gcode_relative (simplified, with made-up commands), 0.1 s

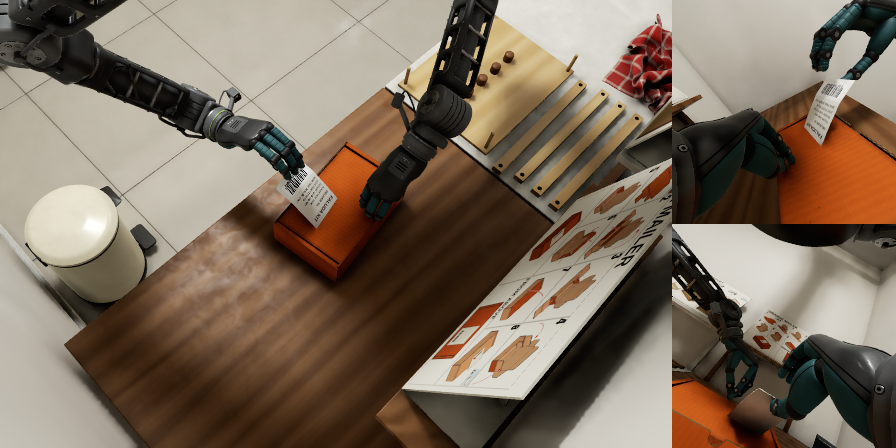R 97 -176 162, 80 33 -50, 46 18 87, 33, tips 15 21 124, 21 69 125, 4 69 125, -12 70 122. L 207 -73 94, -1 -27 -96, -37 89 -25, 0, tips 14 -48 122, 24 -49 125, 4 -50 125, -12 -51 121. Base. Camera 580 -443 1079, -34 27 -90, 53 84 5

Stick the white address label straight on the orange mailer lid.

T1 G91 G1 X0.0 Y0.0 Z0.0 A0.0 B0.0 C0.0 S33.1
T2 G91 G1 X-13.5 Y-7.2 Z1.1
T2 M100 (thumb) -0.5 1.3 0.7
T2 M100 (index) -0.5 -1.4 -0.1
